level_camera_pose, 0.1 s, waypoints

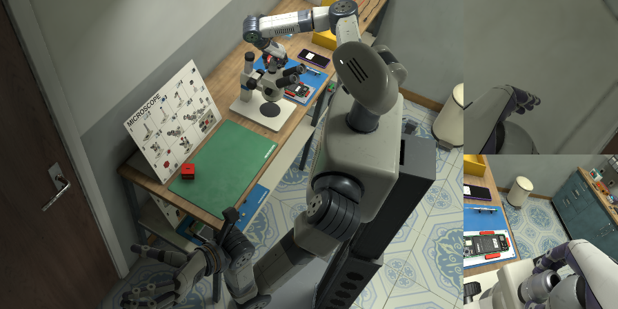R 210 1173 1357, 0 100 1, 98 0 19, 32, tips 15 23 124, 24 71 126, 6 70 125, -10 43 56, -22 42 51. L -148 761 313, -98 -17 0, -6 34 94, 96, tips 15 12 123, 21 -106 124, 4 -106 125, -13 -107 122, -28 -104 102. Base. Camera 2241, 3 79 61, 100 -4 0
R552793589500600501598500519032t500500500i500500500m500500500r500500500l500500500 L463690328402483500494534594096t500500500i500500500m500500500r500500500l500500500 B500500500

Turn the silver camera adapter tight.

R552793590500600500587500549046t500493500i500507500m500508500r500498503l500499502 L463690329
